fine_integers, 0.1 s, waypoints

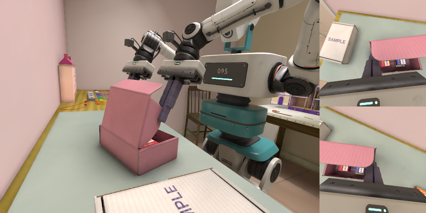R 547 -121 951, 47 7 -88, 13 -99 0, 2. L 515 84 951, 47 8 -88, 18 -98 1, 2. Base. Camera 767 433 1072, -56 -80 -21, -82 56 6
54651,-12060,95075,-30033,-1958,-7636,202,51501,8422,95124,-29976,-2758,-7609,201,0,0,0

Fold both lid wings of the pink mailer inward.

54908,-12249,94594,-29792,-1408,-8488,0,51921,8202,94639,-29617,-2937,-8572,0,-3,0,-2
